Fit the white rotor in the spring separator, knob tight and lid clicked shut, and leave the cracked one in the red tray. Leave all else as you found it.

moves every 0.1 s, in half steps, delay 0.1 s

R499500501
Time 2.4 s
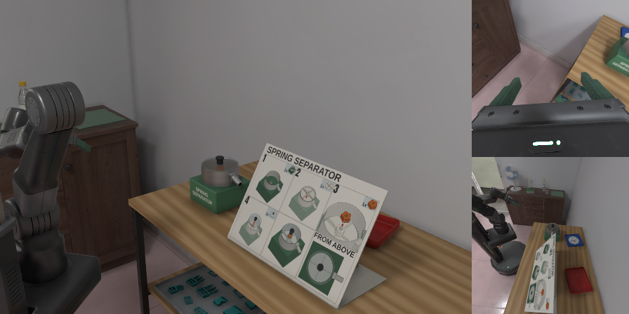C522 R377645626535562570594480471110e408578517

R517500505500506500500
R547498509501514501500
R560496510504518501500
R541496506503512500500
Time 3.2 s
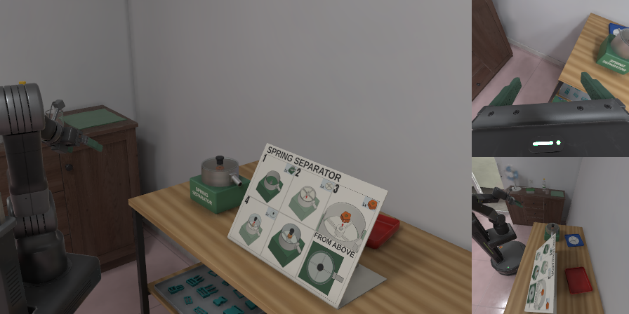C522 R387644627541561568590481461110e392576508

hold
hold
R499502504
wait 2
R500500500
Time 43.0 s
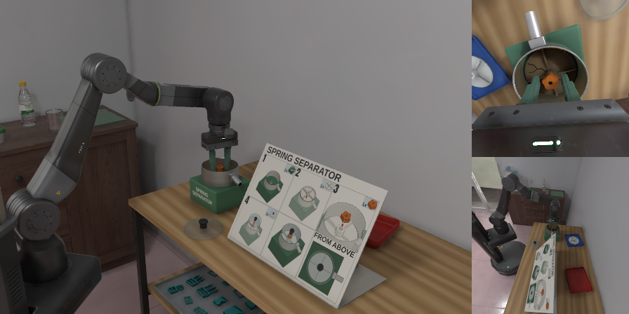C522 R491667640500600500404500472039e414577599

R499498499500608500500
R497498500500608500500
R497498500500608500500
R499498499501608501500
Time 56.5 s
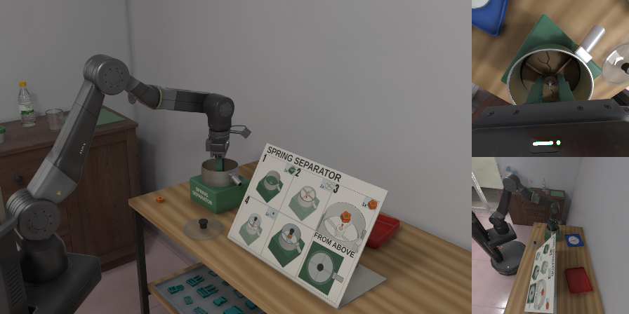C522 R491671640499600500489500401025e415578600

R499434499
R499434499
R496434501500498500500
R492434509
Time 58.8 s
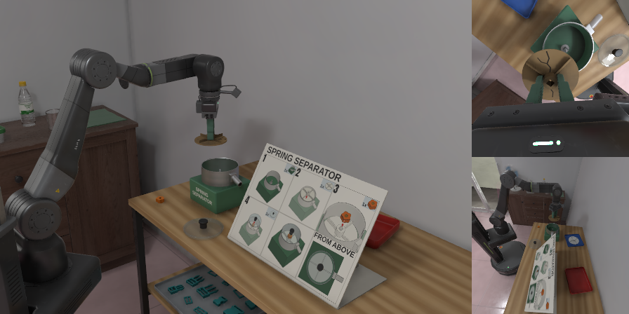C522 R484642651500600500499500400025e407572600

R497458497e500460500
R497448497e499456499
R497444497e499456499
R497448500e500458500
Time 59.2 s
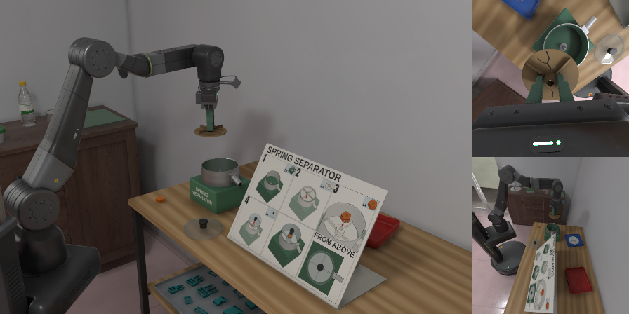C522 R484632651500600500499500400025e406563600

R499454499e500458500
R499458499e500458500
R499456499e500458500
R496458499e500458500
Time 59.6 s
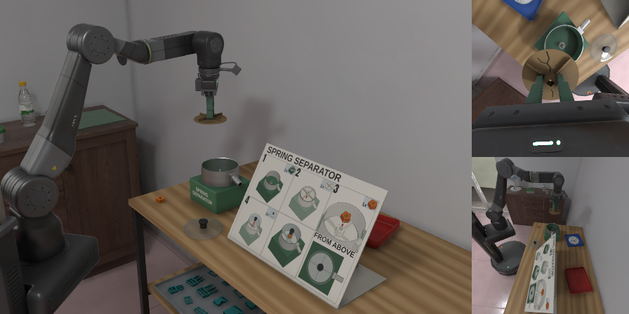C522 R484623651500600500499500400025e407554600

R496456499e499458499
R499454499e500458500
R499454499e500458500
R497456497e500458500
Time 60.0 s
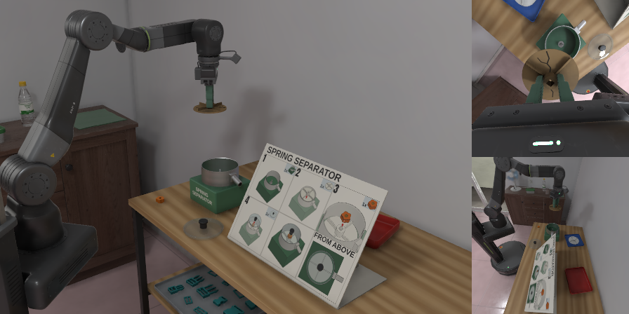C522 R484613651500600500499500400025e407545600

R496456499e499458499
R496456499e500458500
R499458499e500458500
R499456499e500458500
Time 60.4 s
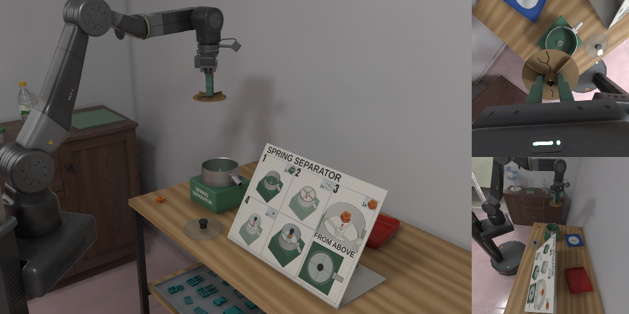C522 R483605651500600500499500400025e406536600

R497456497e500458500
R496456499e499458499
R496462499e500458500
R499470499e501460501
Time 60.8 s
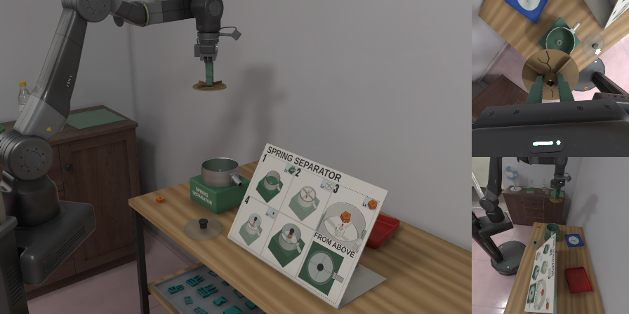C522 R484596651500600500499500400025e406527600

R499482499e501476501
hold
hold
hold
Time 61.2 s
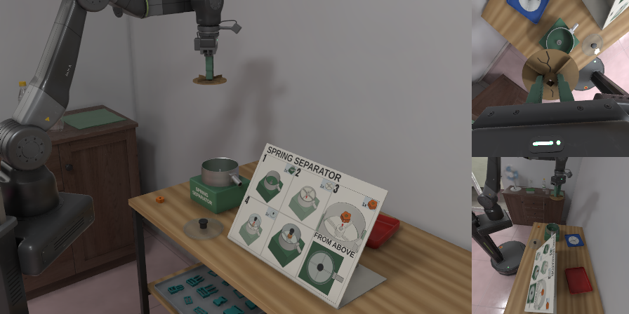C522 R484593651500600500499500400025e407524601

hold
hold
B500499499
B498493496
R497498497 B495485491
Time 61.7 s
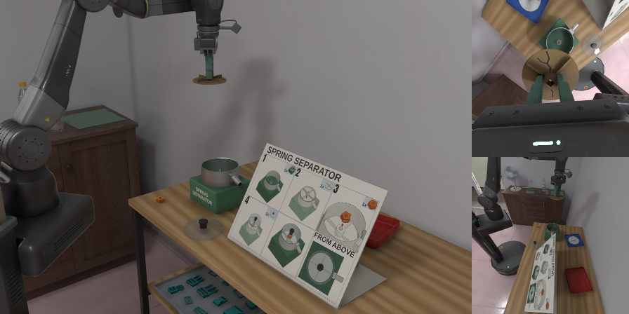C522 R484593651500600500498500400025e408524600

B493475485
B490466480
B487458475
B485452471
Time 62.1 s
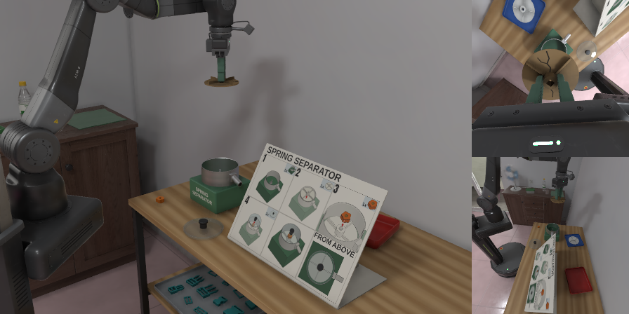C522 R499593639500600500493500400025e423524590

B483446467
B482441465
B480437462
B479435460
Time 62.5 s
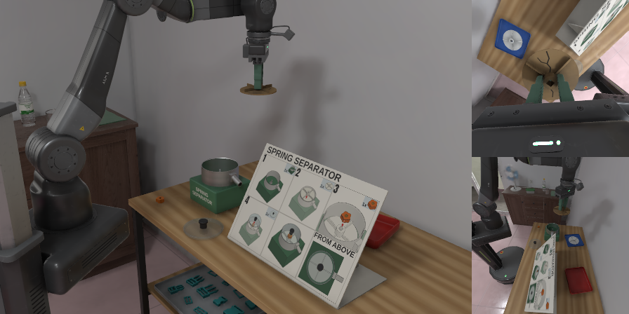C522 R530593612500600500484500401025e449524570

B479434460
B479434460
B479435461
B480438463
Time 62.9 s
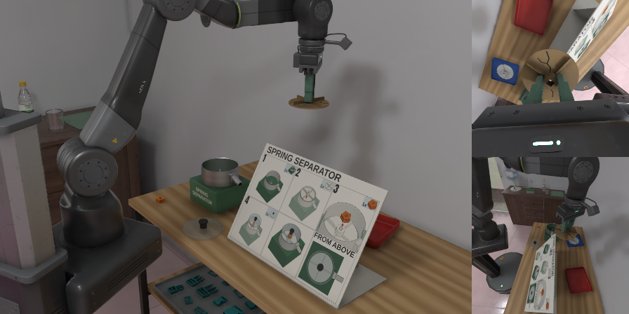C522 R562593576500600500472500404025e477524544

B482442465
B484447468
B486454472
B488461476
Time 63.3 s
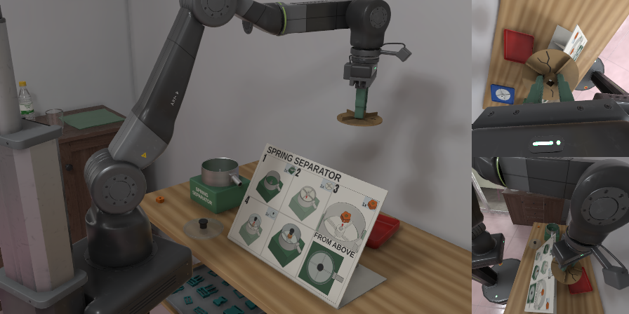C522 R585593542500600500462500407025e497524520

B490469481
B493477486
B496487492
hold
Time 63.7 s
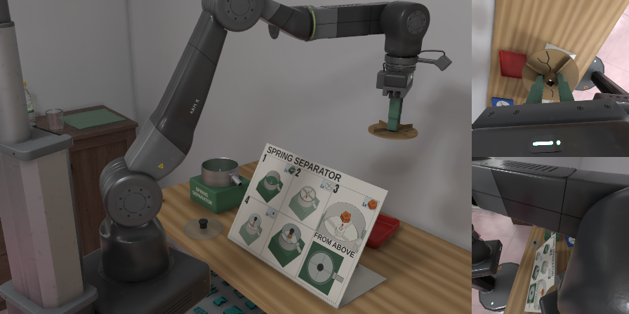C522 R596593524500600500457500410025e505523509

hold
hold
hold
hold
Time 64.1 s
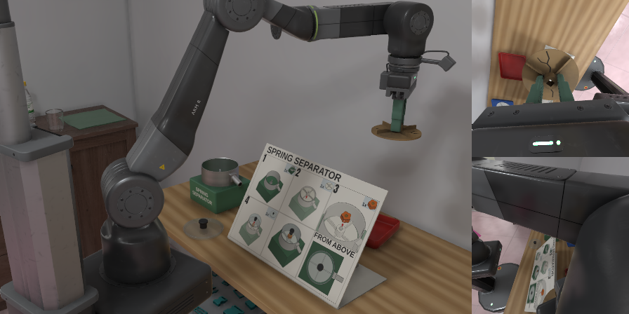C522 R596593524500600500457500410025e505524509

hold
hold
R497520516500496500500
R498542535500492500500
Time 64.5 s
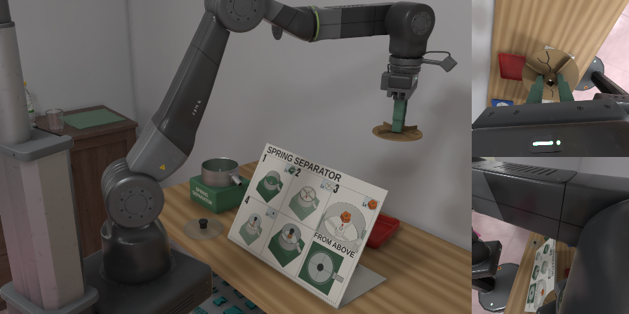C522 R596593524500600500457500409025e505524510

R500564553500490500500
R499572561500488500500
R501578564501486498500
R500578566501486498500
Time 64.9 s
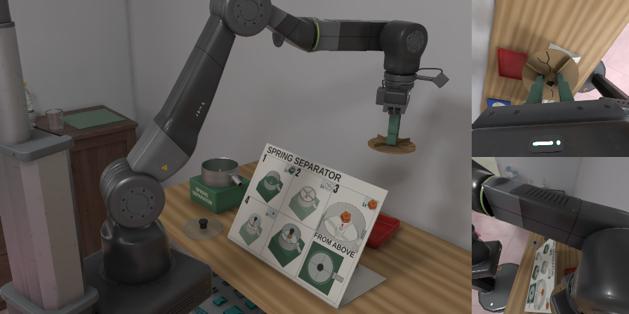C522 R596608535499600499465499406025e509528516

R500578566500488500500
R500578566500488500500
R500578566501486498500
R498578565503486499500
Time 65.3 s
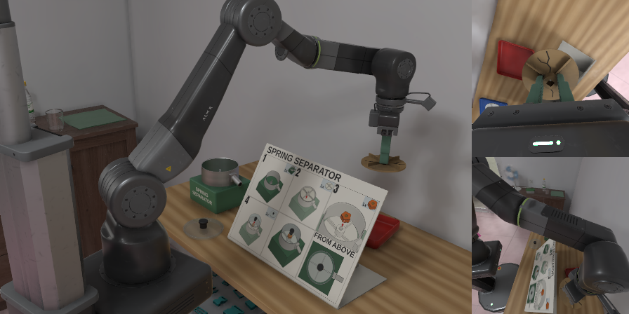C522 R597625550499600499474499403025e515535525

R498578565503488499500
R500578566500488500500
R501578564500488500500
R501580564501488498500
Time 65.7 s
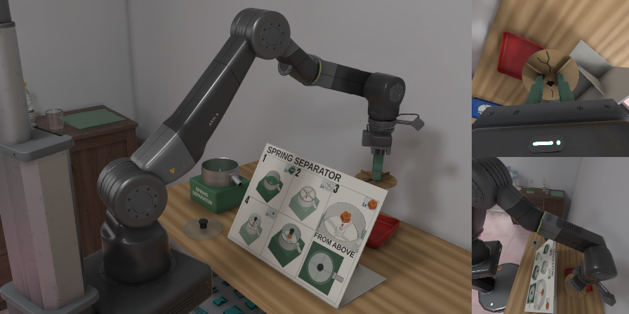C522 R598643564499600499484499401025e520545535

R501580564501490498500
R501580564501490498500
R501580564502488501500
R499578561502490501500
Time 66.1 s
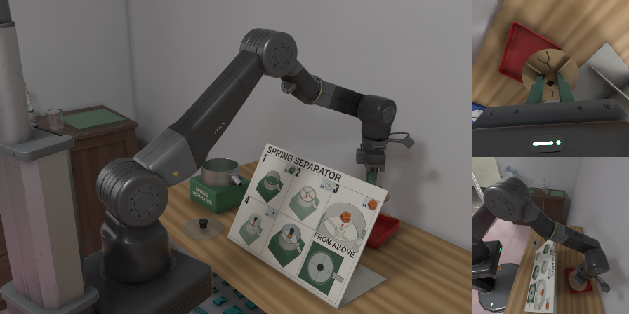C522 R598661578500600500492500400025e525558545

R499576555501492498500
R499572544501492498500
R499562527
R498546512
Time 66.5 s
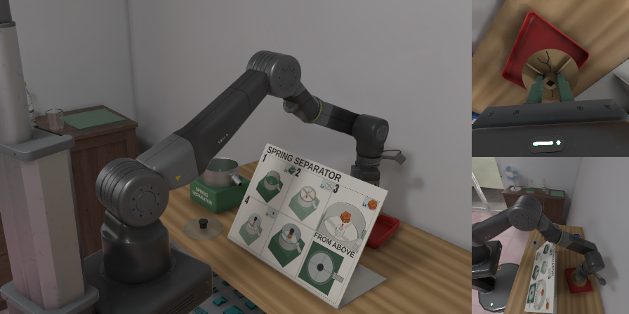C522 R599677589500600500498500400025e528571553

R499524504
hold
hold
hold
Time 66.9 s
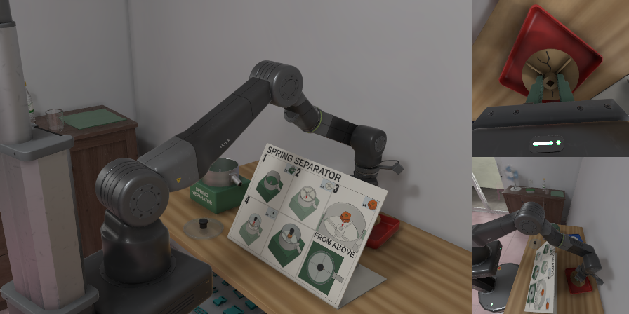C522 R599682590500600500498500400025e529574554

hold
R497514497
R497532497
R498536499
R500530500
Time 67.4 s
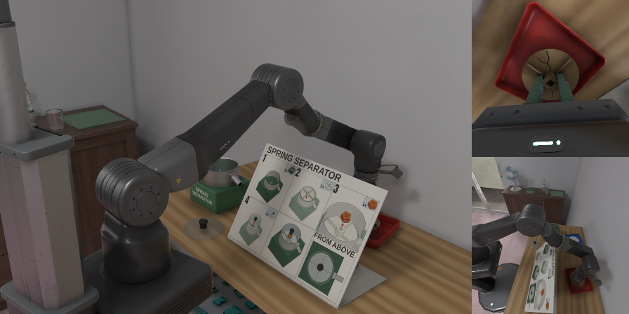C522 R599688589500600500498500400025e530577554

R498526499
R498522499
R498514499
hold
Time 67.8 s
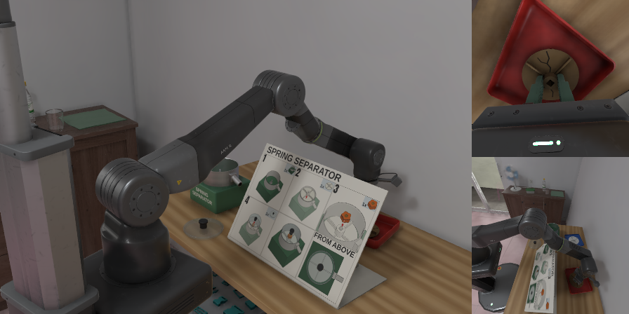C522 R599693590500600500498500400025e531580555

hold
hold
R498498499500498500518
hold
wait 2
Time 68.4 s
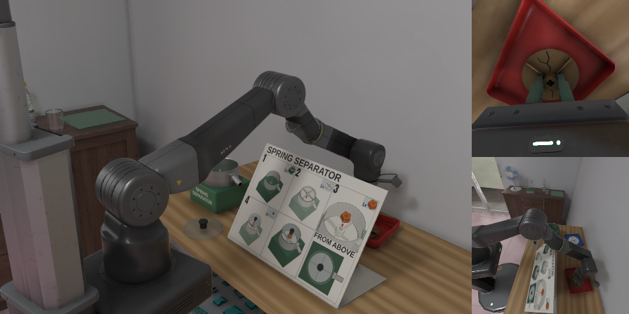C522 R599693589500600500499500400028e531580555

hold
hold
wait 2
R498470499
R495442502501500498500
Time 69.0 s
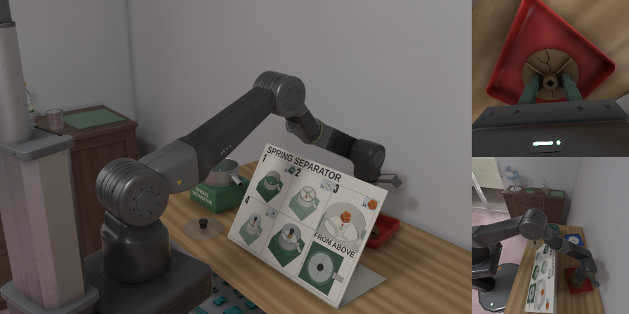C522 R599691590500600500499500400043e531579555

R485426518499498496500
R470430536500494494500
R455452560499490491500
R445476576500486489500
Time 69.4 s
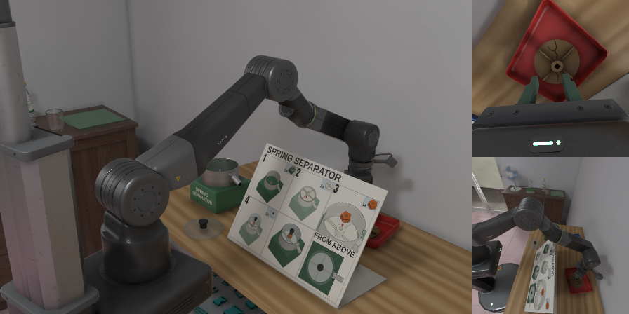C522 R594677597504600500503500400043e523569557

R438492584501484490500
R438492584501484490500
R438490584501486490500
R440492585502486488500
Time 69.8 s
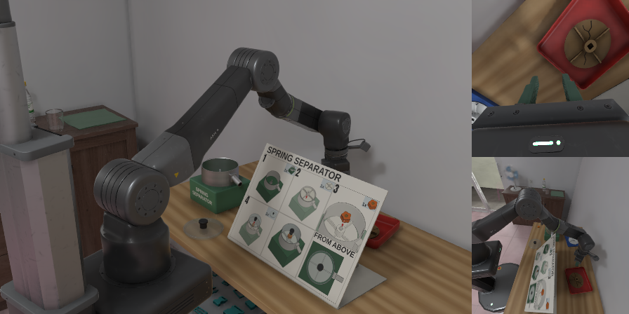C522 R581676615512599502515500401043e513567565

R440494585502486488500
R439498582501486490500
R439500582503486491500
R440502585504486489500
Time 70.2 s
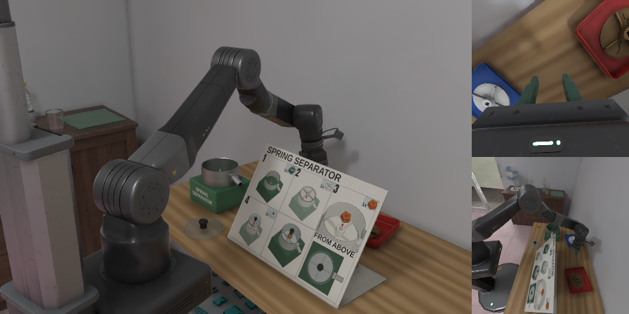C522 R568675634520598505525500403043e503569574

R440504585504486489500
R438506584503486491500
R441506583505486491500
R441506583505486491500
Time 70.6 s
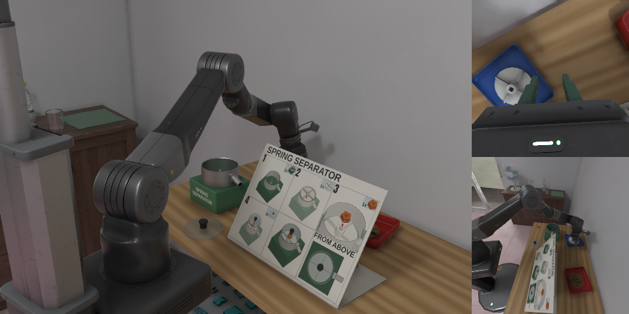C522 R555677652526596509535500406043e493574581

R441508581505488491500
R446510574503490491500
R460518554502492494500
R477524530
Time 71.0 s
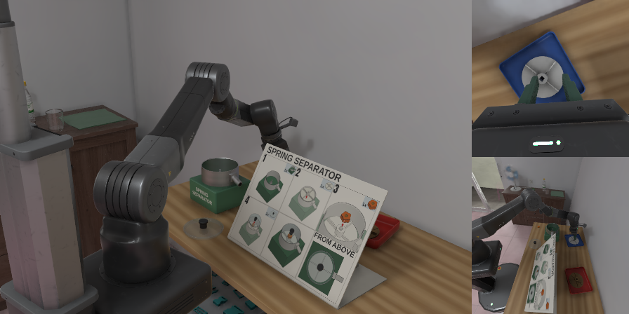C522 R544680668531594513542499409043e485583588

R492518512503498499500
hold
hold
hold
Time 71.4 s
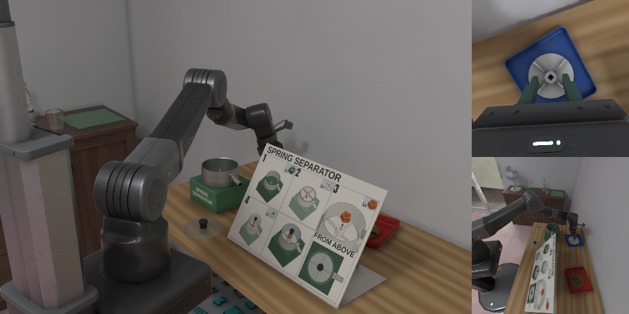C522 R543682670531594515543500410043e484585589

hold
hold
R501498496
R504498495
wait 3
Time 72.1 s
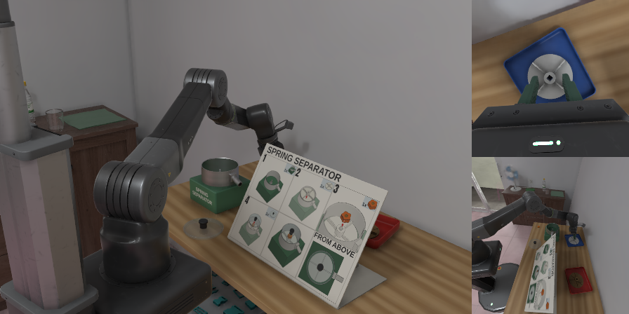C522 R543682669531594515543500410043e485585589

R499514497
R498530499
R498536499
R500528500
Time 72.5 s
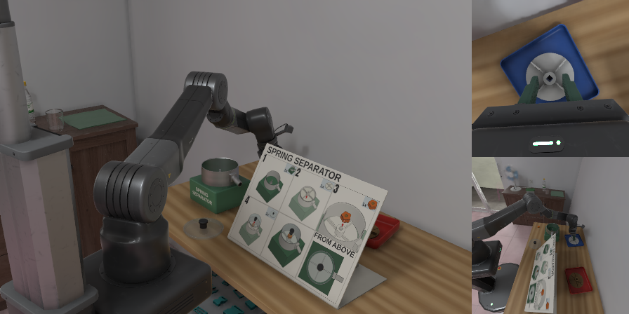C522 R543688670531594514543500410043e485589590

R501524498
R501522498
R501512498
hold
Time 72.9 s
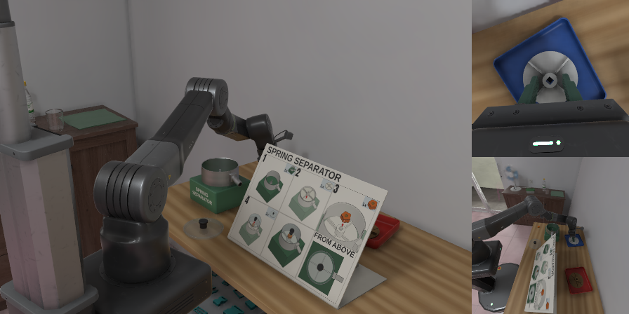C522 R543692670531594515543500410043e485592591

hold
R499498497500500500460
R499498497500500500460
R499498497500500500460
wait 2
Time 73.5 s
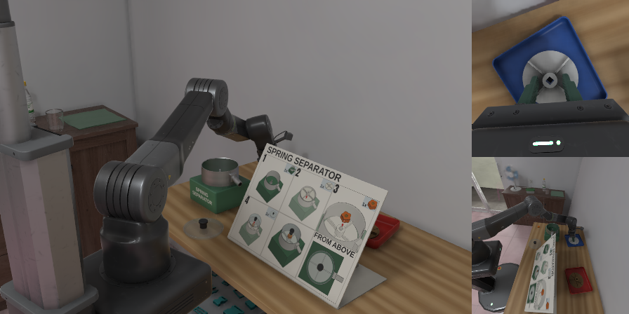C522 R543692670531594514543500410028e485592591

R501498498502500501472
hold
hold
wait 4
R499470496
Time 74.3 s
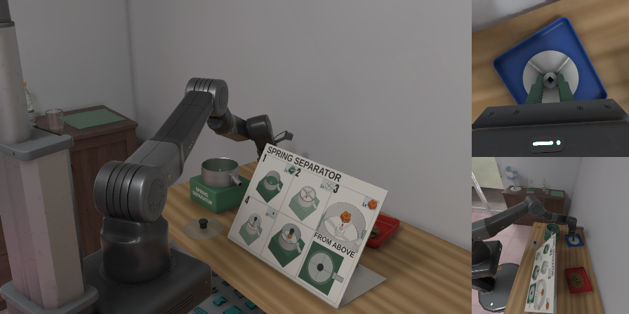C522 R543692670531594515543500410025e485592591

R499440496500502500500
R496412494500508500500
R489404490499516502500
R476398483500522500500
